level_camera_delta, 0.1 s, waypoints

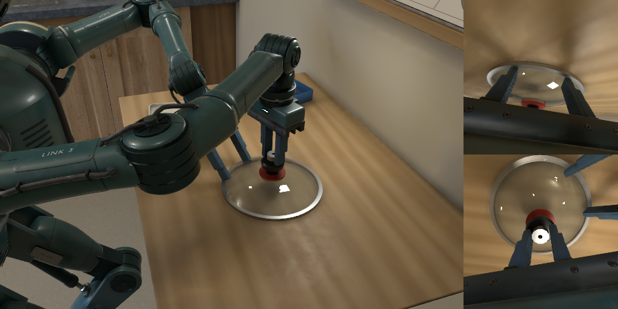R 79 468 685, 1 100 0, -59 0 81, 27. L 3 528 732, 46 83 -30, 55 0 83, 71. Base. Camera 551, 0 56 83, 100 1 0

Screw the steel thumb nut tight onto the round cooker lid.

R500500500500501500490 L502504500501500500499 B500500500
